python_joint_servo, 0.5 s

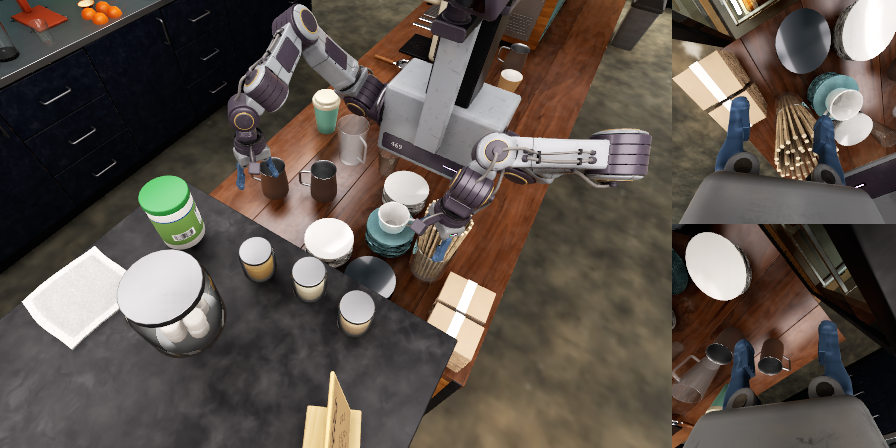R joints 153 32 28 91 64 -50 72, 411 -300 1247, 7 9 -99, 88 -47 2, 72. L joints 148 32 63 115 63 -41 135, 340 125 1247, 10 -16 -98, -67 -74 5, 72. Torso joints 621. Base. Camera 839 181 1932, -50 -30 -81, -54 84 3
right.servo_j([2.676, 0.559, 0.493, 1.585, 1.120, -0.875, 1.257])
right.gripper.move(0.072)
left.servo_j([2.579, 0.556, 1.097, 2.013, 1.091, -0.723, 2.357])
left.gripper.move(0.072)
torso.move(0.621)
base.move(0.000, 0.000, 0.000)

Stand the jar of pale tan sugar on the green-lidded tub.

right.servo_j([2.681, 0.552, 0.491, 1.575, 1.127, -0.887, 1.248])
left.servo_j([2.586, 0.553, 1.100, 2.004, 1.099, -0.735, 2.351])
torso.move(0.670)
